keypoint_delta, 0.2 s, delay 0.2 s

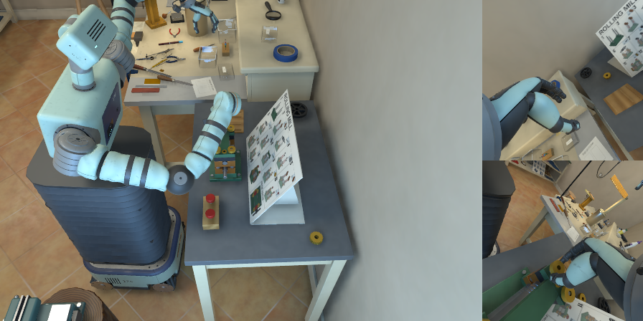R -89 936 991, 0 100 -1, -35 1 94, 12, tips 13 23 104, 12 57 105, 6 37 53. L -138 731 1310, 0 100 0, -99 0 -14, 48, tips 13 -9 104, 17 -69 106, 4 -70 105. Base. Camera 1113, 0 75 66, 100 0 0

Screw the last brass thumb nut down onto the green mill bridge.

R500507500496499512505499490t501513496i502487497m500500500 L500500500496500499505500500t500500500m500500500
